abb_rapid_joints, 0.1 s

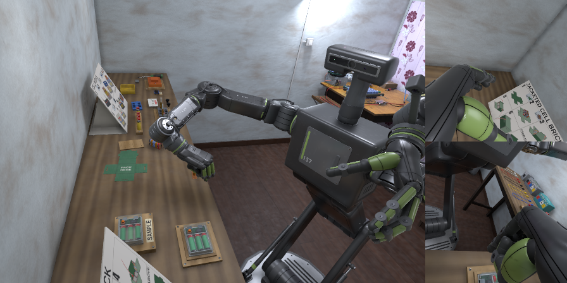R joints 103 46 -108 78 -30 94 78, 425 -201 173, -16 18 -97, -65 73 24, 0, tips 21 44 80, 18 47 124, 6 44 75, -10 40 67, -22 38 60. L joints 131 60 -83 120 67 -97 144, 475 260 475, 79 -39 -48, -39 -91 10, 96, tips 15 12 123, 21 -106 124, 4 -106 125, -13 -107 122, -28 -104 102. Torso joints 382. Base. Camera 871 390 755, -53 -68 -51, -81 57 8
T_ROB_R: MoveAbsJ [103.2,45.5,-108.0,78.1,-29.6,94.4,78.0], vmax, fine, tool0;
T_ROB_R: g_MoveTo 0.0;
T_ROB_R: Set_thumb [20.7,44.3,80.4];
T_ROB_R: Set_index [17.7,47.3,124.4];
T_ROB_R: Set_middle [5.8,43.6,74.7];
T_ROB_R: Set_ring [-10.0,40.1,66.5];
T_ROB_R: Set_little [-22.2,38.5,59.7];
T_ROB_L: MoveAbsJ [130.7,60.2,-82.7,120.4,67.3,-97.1,143.6], vmax, fine, tool0;
T_ROB_L: g_MoveTo 96.0;
T_ROB_L: Set_thumb [15.0,12.0,123.1];
T_ROB_L: Set_index [21.1,-105.7,124.2];
T_ROB_L: Set_middle [4.0,-106.2,125.3];
T_ROB_L: Set_ring [-12.6,-106.9,121.6];
T_ROB_L: Set_little [-28.2,-104.4,102.2];
Set_torso [381.6];
Set_base [0.0,0.0,0.0];

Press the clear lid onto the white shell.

T_ROB_R: MoveAbsJ [104.1,46.9,-107.9,79.1,-29.4,95.4,78.6], vmax, fine, tool0;
T_ROB_R: Set_thumb [20.7,43.7,79.8];
T_ROB_R: Set_index [17.5,48.2,125.0];
T_ROB_R: Set_middle [5.8,43.6,74.6];
T_ROB_R: Set_ring [-10.0,40.1,66.4];
T_ROB_R: Set_little [-21.8,38.6,60.1];
T_ROB_L: MoveAbsJ [130.7,60.2,-82.8,120.3,67.3,-97.0,143.6], vmax, fine, tool0;
Set_base [0.1,0.1,0.0];
